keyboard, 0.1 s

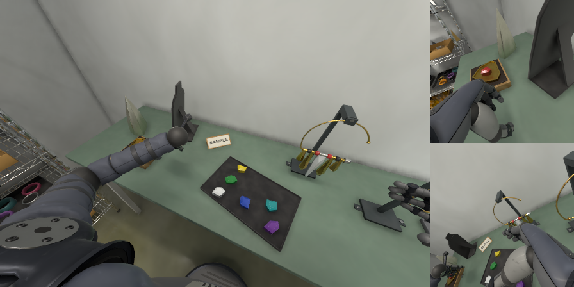R 354 263 100, -83 28 49, 54 16 82, 96, tips 15 -12 123, 21 106 124, 4 106 125, -13 107 122, -28 104 102. L -195 511 491, 14 93 33, 92 0 -39, 28, tips 15 -17 124, 15 -77 126, 6 -43 74, -10 -40 66, -22 -39 60. Base. Camera 619, 0 70 71, 100 0 0

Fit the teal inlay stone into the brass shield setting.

L> d22 s10 i1 e4
